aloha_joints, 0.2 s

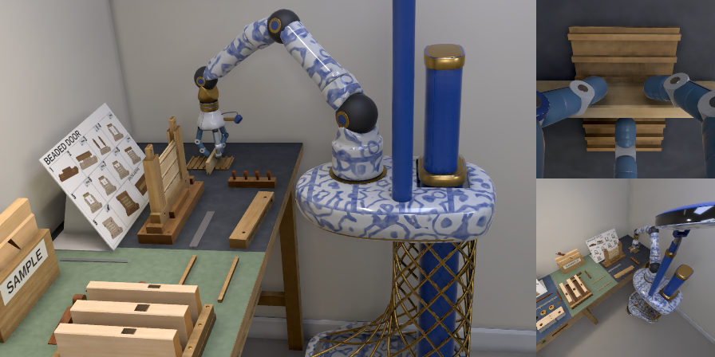R joints 42 48 23 84 -21 53 -73, 537 -245 44, 0 1 -100, 50 87 0, 33, tips 0 -25 147, 22 12 147, -22 12 147. Torso joints 562. Base. Camera -49 1715 908, 19 -88 -43, -98 -17 -8
[0.741, 0.830, 0.407, 1.472, -0.372, 0.923, -1.271, 0.24, 0.000, -0.025, 0.147, 0.022, 0.012, 0.147, -0.022, 0.012, 0.147, 0.562, 0.000, 0.000, 0.000]

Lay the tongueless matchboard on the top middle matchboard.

[0.740, 0.832, 0.406, 1.473, -0.373, 0.918, -1.269, 0.24, 0.000, -0.025, 0.147, 0.021, 0.012, 0.147, -0.021, 0.012, 0.147, 0.562, 0.000, 0.000, 0.000]
